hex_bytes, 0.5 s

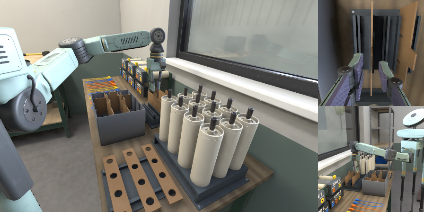R -8 261 760, 0 100 0, 89 0 45, 24. Base. Camera 403, 2 44 90, 100 -5 0

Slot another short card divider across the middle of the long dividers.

8078039B1800800800CCC800800800
